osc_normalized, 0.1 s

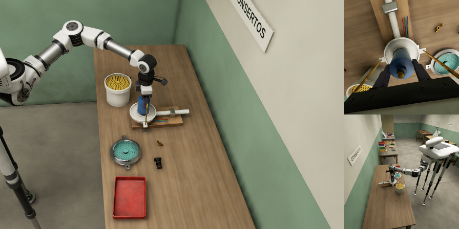R 758 -156 144, 0 1 -100, -37 -93 -1, 57. Base. Camera 182 -1041 1200, 45 52 -73, 83 -54 13

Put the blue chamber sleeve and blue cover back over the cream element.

[0.000, -0.003, -0.002, 0.000, 0.000, 0.000, 0.14, 0.000, 0.000, 0.000]
